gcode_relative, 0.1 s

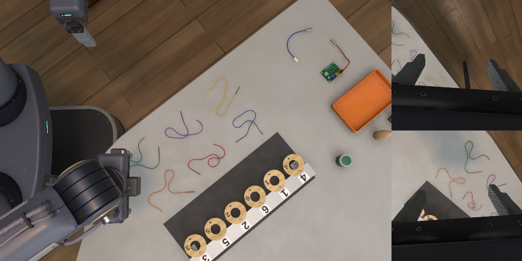R 438 -94 230, 1 2 -100, 3 100 2, 101. L 385 230 310, 0 0 -100, -1 100 0, 101. Camera 580 -79 900, 1 13 -99, 100 -3 0

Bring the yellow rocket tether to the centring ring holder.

T1 G91 G1 X8.7 Y8.0 Z-6.2 A3.5 B-1.0 C-4.3 S92.9
T2 G91 G1 X11.0 Y-3.3 Z-8.2 A0.0 B0.1 C2.0 S92.8
